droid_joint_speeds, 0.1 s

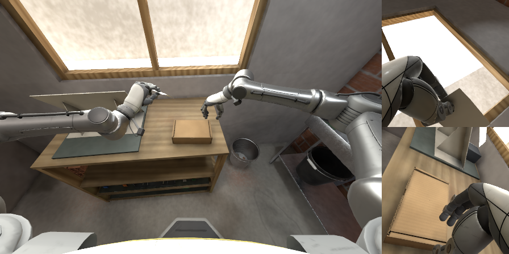R joints 68 55 -67 109 87 -54 -7, 630 -106 923, -1 -5 -100, 31 95 -5, 42, tips 14 22 134, 25 80 135, 7 80 135, -11 81 132. L joints 56 76 -66 139 145 51 -73, 617 151 1079, 83 -40 -40, -32 25 -91, 0, tips 18 -47 132, 18 -57 134, 7 -48 68, -11 -46 60. Torso joints 692. Base. Head 1 48. Camera 135 1 1389, 67 1 -74, 1 -100 0

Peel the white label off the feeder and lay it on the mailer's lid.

[0.00, 0.00, 0.00, -0.01, 0.00, 0.00, -0.01, 0.60, 0.000, 0.000, 0.000, 0.000, 0.000, 0.000, 0.000, 0.000, 0.000, 0.000, 0.000, 0.000, -0.32, -0.87, -0.17, -0.01, -0.46, 0.91, -0.68, 1.00, 0.000, 0.000, 0.000, 0.000, 0.000, 0.000, 0.000, 0.000, 0.000, 0.000, 0.000, 0.000, 0.000, 0.000, 0.000, 0.00, 0.00, 0.00]
